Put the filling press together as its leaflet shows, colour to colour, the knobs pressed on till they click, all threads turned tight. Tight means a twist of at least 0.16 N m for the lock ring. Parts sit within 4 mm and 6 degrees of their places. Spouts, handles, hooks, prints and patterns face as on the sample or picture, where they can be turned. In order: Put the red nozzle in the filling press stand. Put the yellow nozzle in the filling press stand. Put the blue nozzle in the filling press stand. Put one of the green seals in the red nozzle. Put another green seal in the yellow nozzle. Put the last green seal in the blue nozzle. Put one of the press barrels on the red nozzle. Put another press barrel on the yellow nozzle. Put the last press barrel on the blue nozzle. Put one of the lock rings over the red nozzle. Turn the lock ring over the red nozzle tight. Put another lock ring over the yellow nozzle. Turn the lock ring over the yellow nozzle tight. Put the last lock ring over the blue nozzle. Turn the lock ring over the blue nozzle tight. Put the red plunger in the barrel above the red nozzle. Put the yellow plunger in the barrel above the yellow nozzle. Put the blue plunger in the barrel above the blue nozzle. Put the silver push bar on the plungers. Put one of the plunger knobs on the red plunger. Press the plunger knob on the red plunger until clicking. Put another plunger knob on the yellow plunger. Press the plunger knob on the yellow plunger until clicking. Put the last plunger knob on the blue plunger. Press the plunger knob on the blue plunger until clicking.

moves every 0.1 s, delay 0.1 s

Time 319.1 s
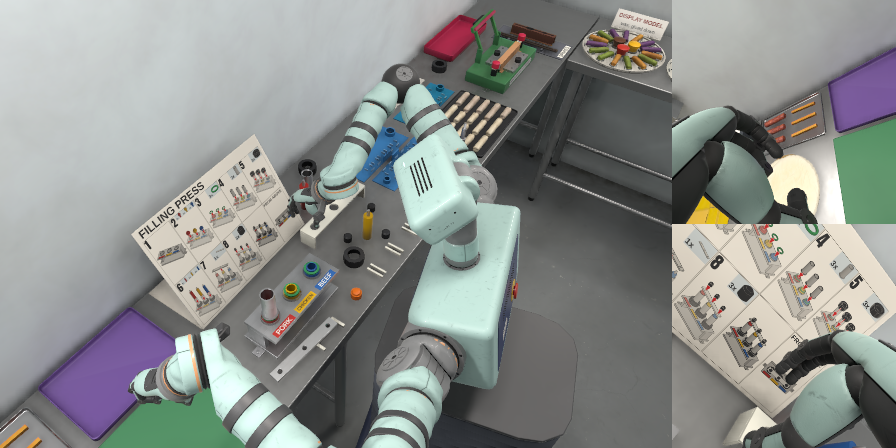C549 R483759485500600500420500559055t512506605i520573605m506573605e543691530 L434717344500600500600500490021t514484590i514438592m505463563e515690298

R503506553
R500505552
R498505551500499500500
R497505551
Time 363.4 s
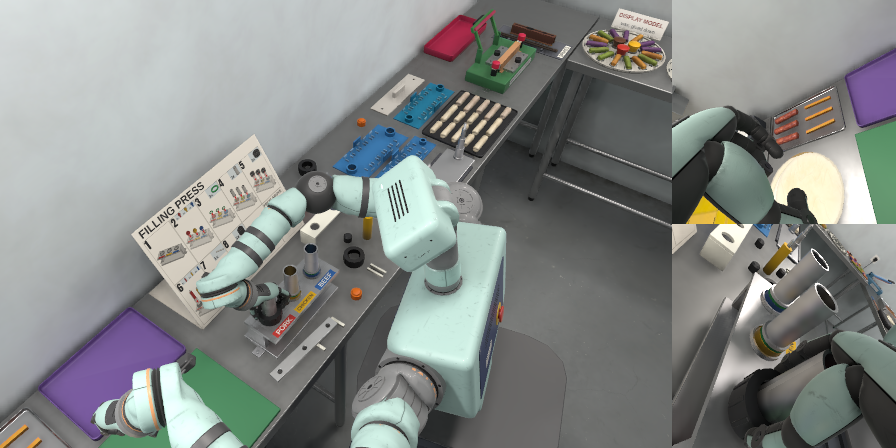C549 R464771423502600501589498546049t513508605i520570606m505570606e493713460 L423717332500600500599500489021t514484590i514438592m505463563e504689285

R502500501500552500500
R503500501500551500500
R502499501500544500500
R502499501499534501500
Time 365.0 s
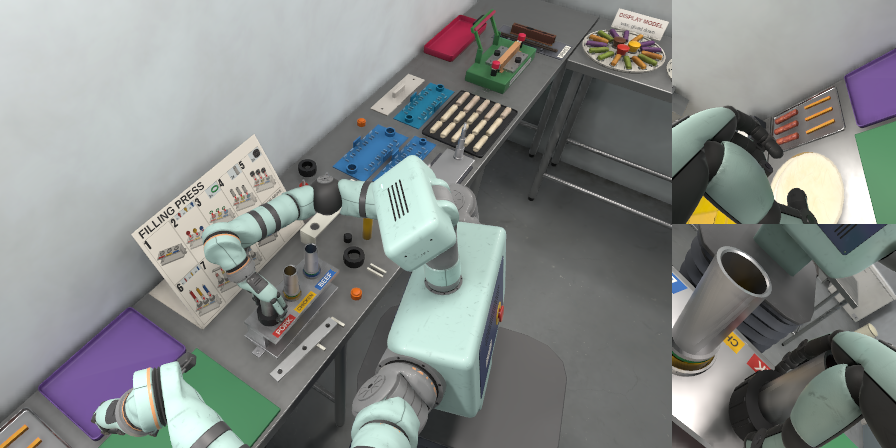C549 R464771423502600499583498444055t512505604i520572605m505573606e497736481 L423717332500600500599500489021t514484590i514438592m505463563e504690285

R501499500500454500500t500498500
R501499500500452501500
R501499501500451501500
R501499501500450500500
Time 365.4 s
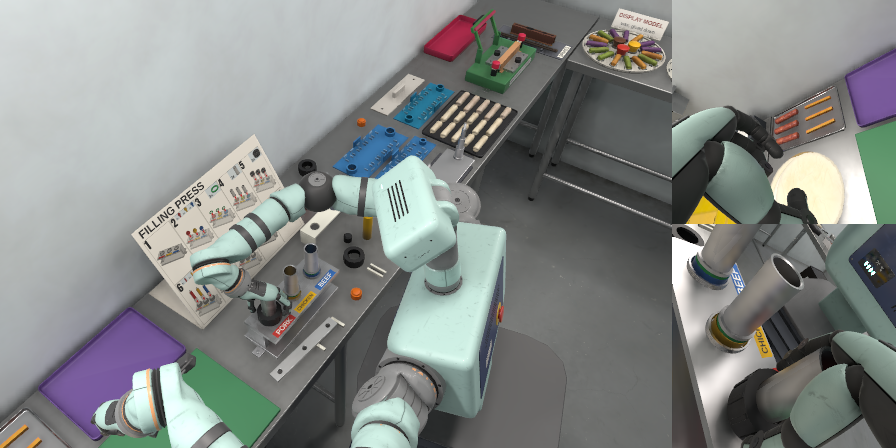C549 R464771423502600500600498506061t512502604i520576605m505576606e493719467 L423717332500600500599500489021t514484590i514438592m505463563e504690285

R501500501500450500500e502477475
R502500501500450500500
R502500500500450500500
R502500500499450500500
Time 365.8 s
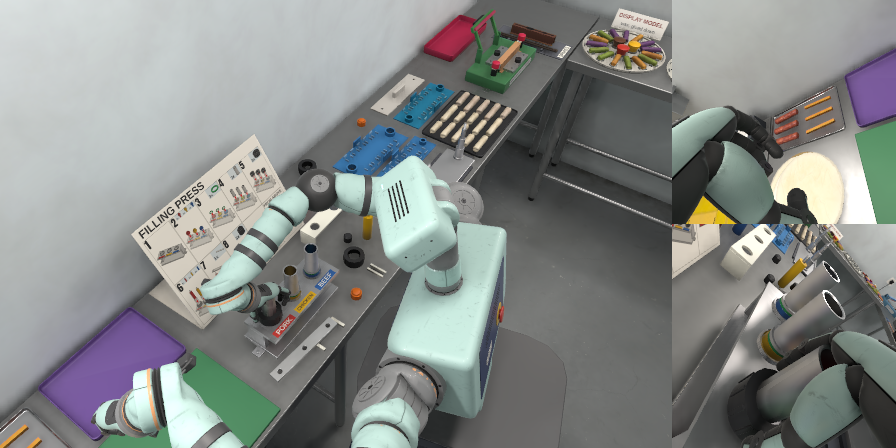C549 R464771423501600502568498573061t512502604i520576605m505576606e494707456 L424717332500600500599500489021t514484590i514438592m505463563e504690285

R501499500500450499500
R501500500500451499500e505486511
R501500501499451500500
R501500500499450500500
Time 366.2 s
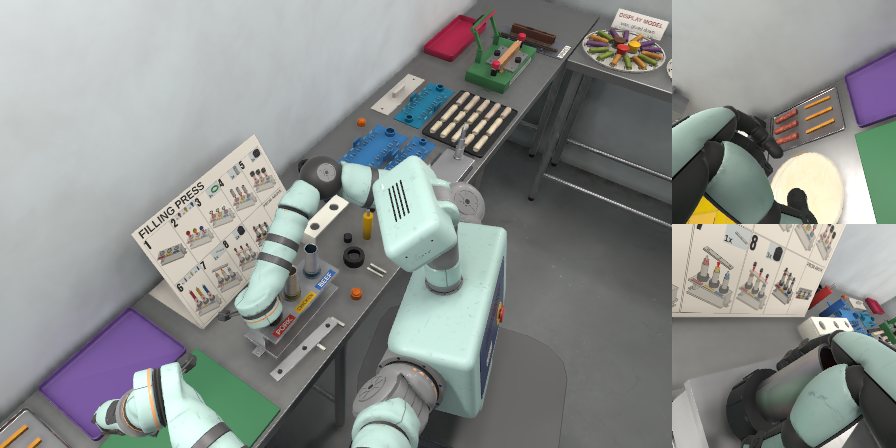C549 R464771423500600503499497600061t512502604i520576605m505576606e496698458 L424717332500600500599500489021t514484590i514438592m505463563e504690285

R502500500500450500500
R502500500500451499500e507494531
R501500500499451499500i499500500
R501500500499451499500
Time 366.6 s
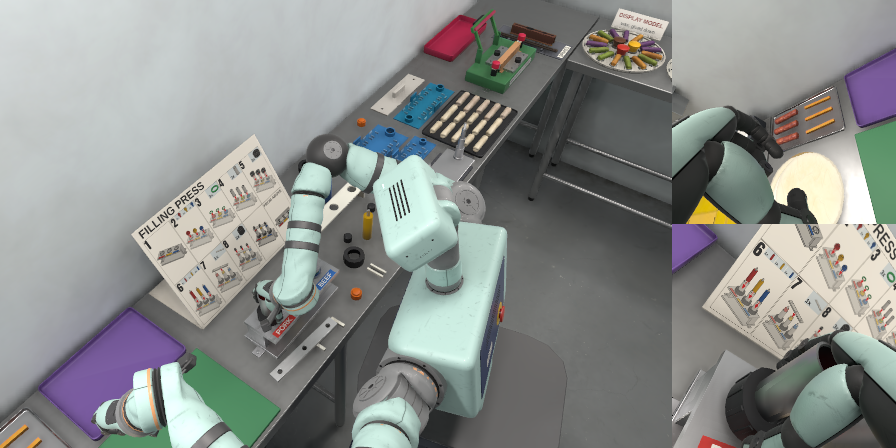C549 R465771423498600503430497572061t512502604i520576605m505576606e499693468 L424717332500600500599500489021t514484590i514438592m505463563e504690285

R501500500499451499500
R501500500499450499500
R502501500499450499500
R502501500499451499500
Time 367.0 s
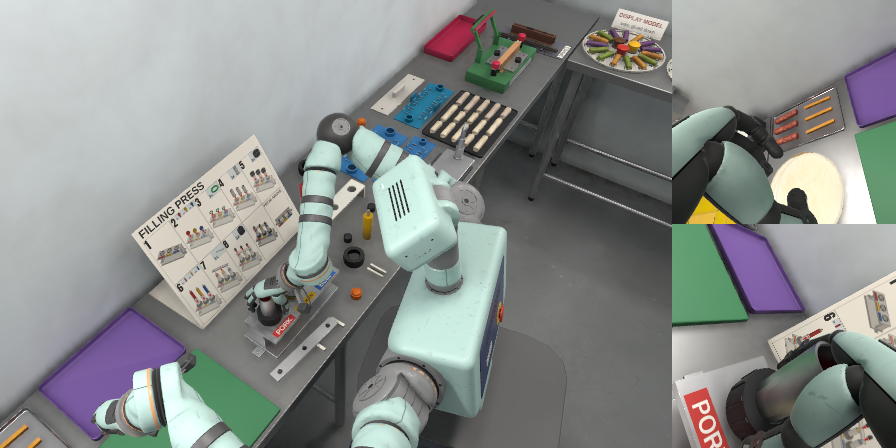C549 R464771423498600501400498504061t512502604i519576605m505576606e505693487 L423717332500600500599500489021t514484590i514438592m505463563e504690285

R501501500499452499500
R501501501499459499500i501500501
R501501501498469500500
R501501500498483500500
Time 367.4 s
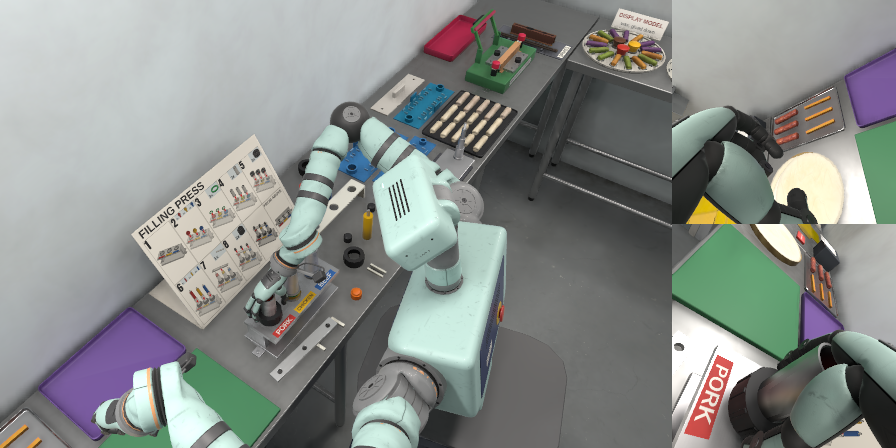C549 R465771423498600500421499439061t512502604i520576605m505576606e511696499 L423717332500600500599500489021t514484590i514438592m505463563e504690285

R501500500499494500500
hold
Ri500500499
Rt501503500i500504499m500497500
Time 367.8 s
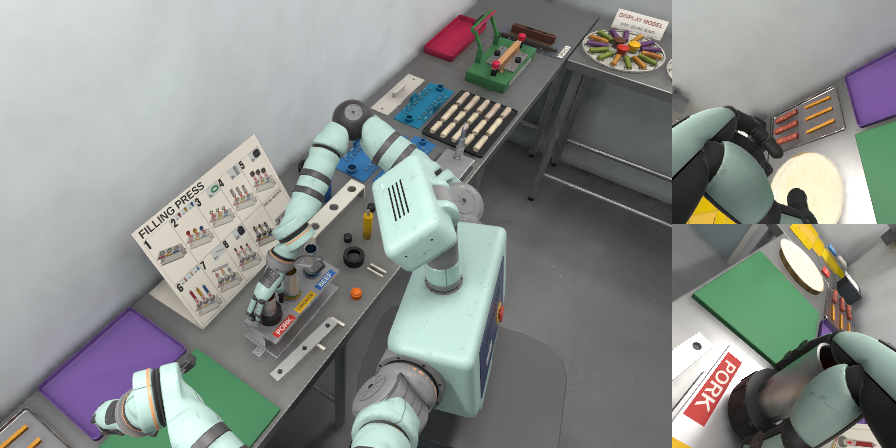C549 R465771423498600499432497426061t512502604i520576606m505576606e512696500 L423717332500600500599500489021t514484590i514438592m505463563e504690285

R501501501500499499500t501505500m500495500
R501501501500497499500t500505500
R501500500t500502500i500499500m500499500
R501500500500502500500t500503500i499496500m500499499
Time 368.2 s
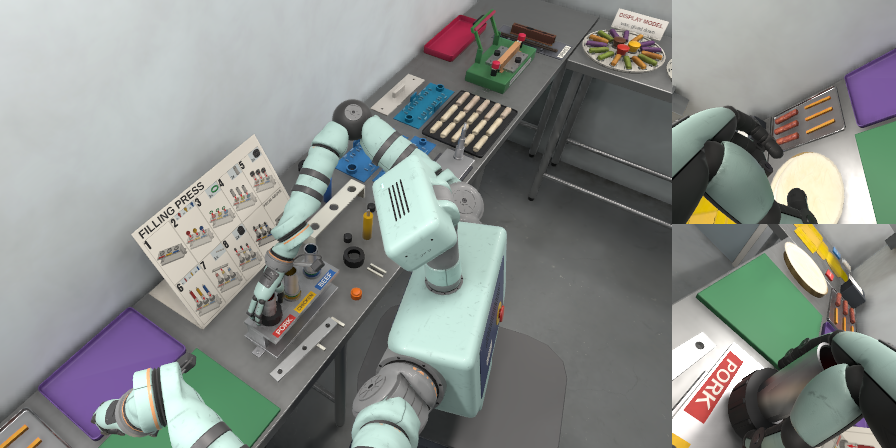C549 R464771423498600499435498424057t513507604i520580605m505572606e512696500 L423717332500600500599500489021t514484590i514438592m505463563e504690285

R502501501500513500500t500508500i499494501m500496499
R502501501500526499500t501513499i499493501m500494499
R501500500499539500500m500493499
R500500499499547501500t501512499i500494500m500490499
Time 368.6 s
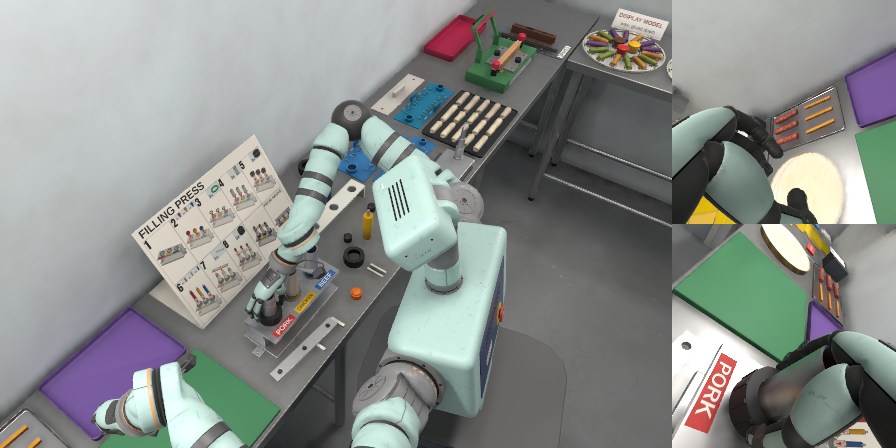C549 R465771423499600500417499444050t513510604i520574606m505572605e512695499 L424717332500600500599500489021t514484590i514438592m505463563e504690285

R500500500499551501500m500489499
R500500500499552500500t501512499
R500500500499552500500t501513499i500497500
R501500500500551501500
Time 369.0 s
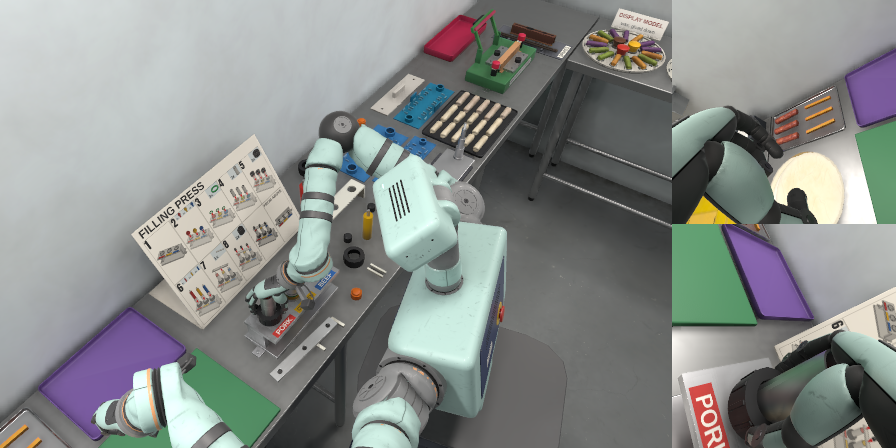C549 R465771423499600501401499514050t513509605i520572606m506571605e505694487 L423717332500600500599500489021t514484590i514438592m505463563e504690285

R501500501500551501500
R501500501500552501500
R501500501500552501500
R501500501499552500500
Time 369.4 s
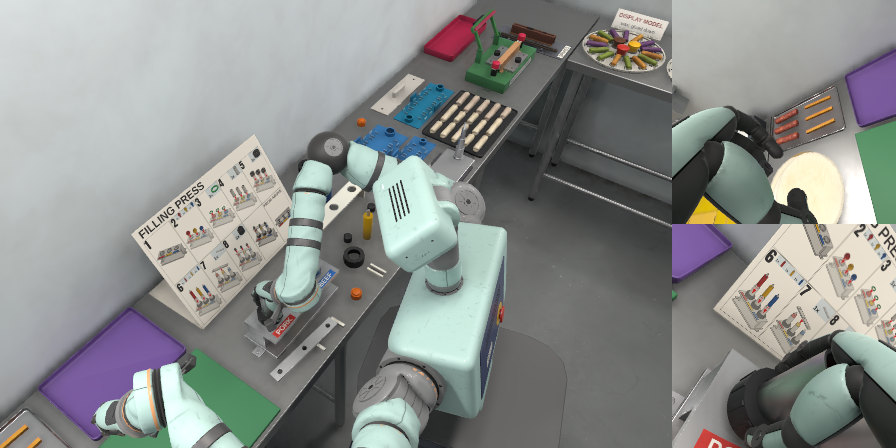C549 R464771423499600502438497578050t513509605i520572606m506570606e499693468 L424717332500600500599500489021t514484590i514438592m505463563e504690285

R501500501499552501500e491519477
R502500501500551501500
R502500501500551500500
R502500501500551500500m499493498
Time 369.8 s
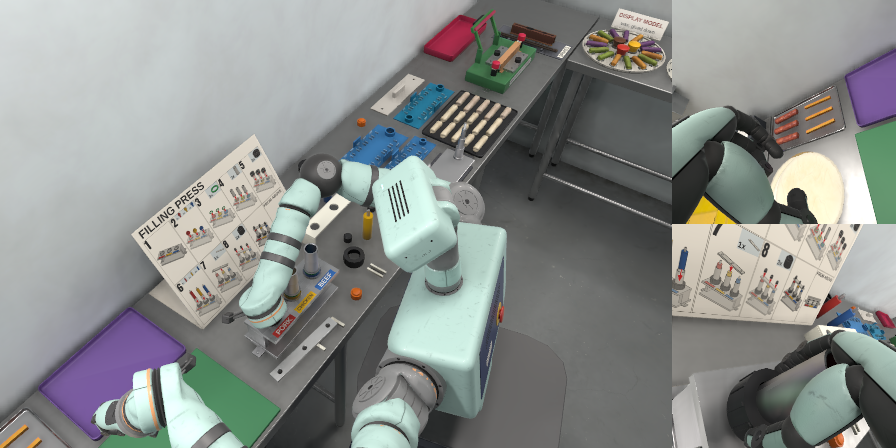C549 R464771423501600503509497600050t513508605i520572606m506570606e496699458 L423717332500600500599500489021t514484590i514438592m505463563e504690285

R502500501500552501500
R502500501500552501500
R502500501499551500500e495528512
R502500501499551500500
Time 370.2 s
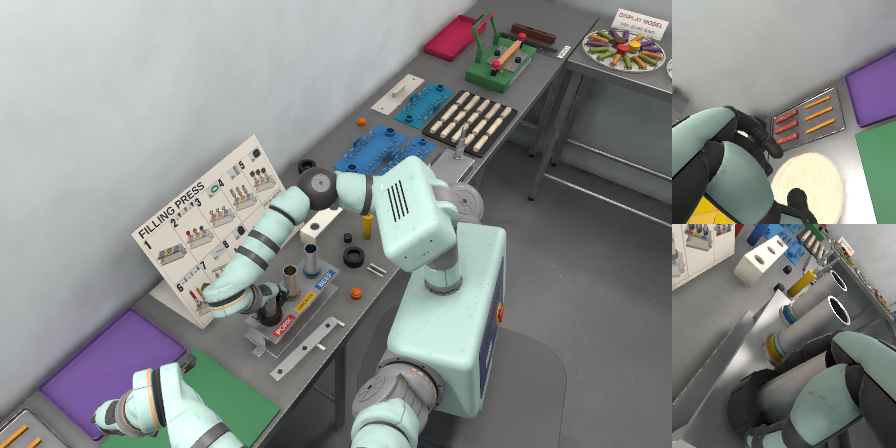C549 R464771423502600502575498566050t513509605i520572606m505571605e494706456 L423717332500600500599500489021t514484590i514438592m505463563e504690285

R503500501500552500500
R503500500500552500500
R503500500500551500500
R503500501500550499500
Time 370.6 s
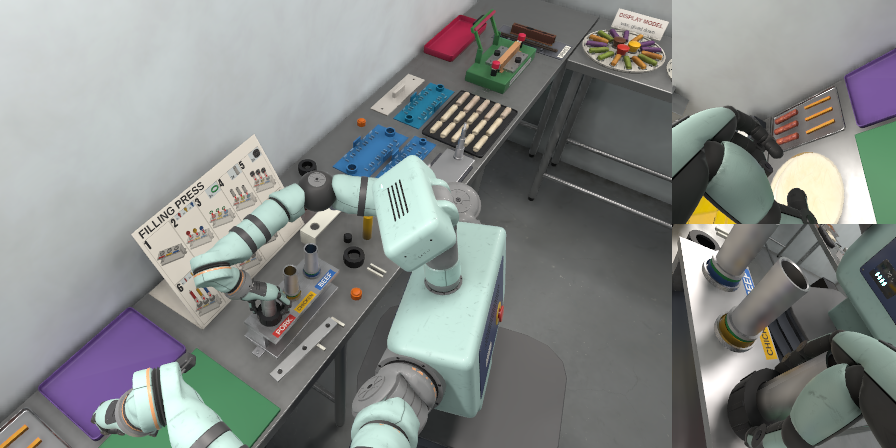C549 R464771423501600500600499497050t513509605i520572606m505570605e493719467 L423717332500600500599500489021t514484590i514438592m505463563e504689285

R502500501499544499500e510542530
R502499500499534499500
R502499500500520499500
R502500500500508499500
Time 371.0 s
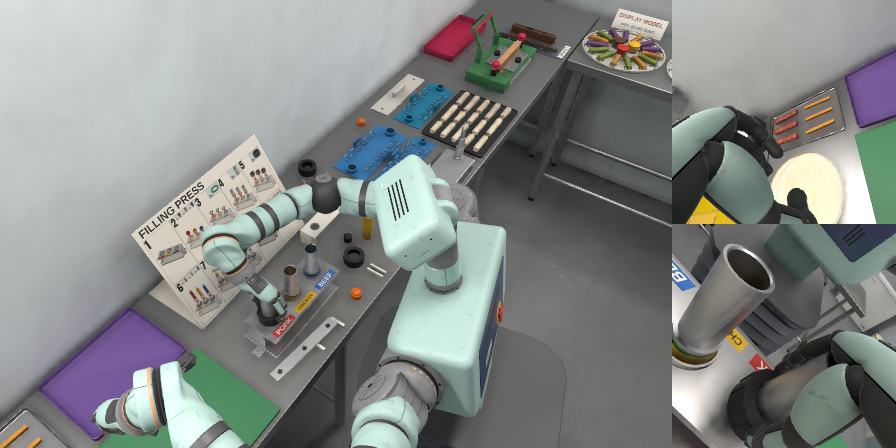C549 R464771423501600499583498444050t513509605i520572606m505570605e497735480 L423717332500600500599500489021t514484590i514438592m505463563e504689285

hold
hold
R502498500500500500500
hold
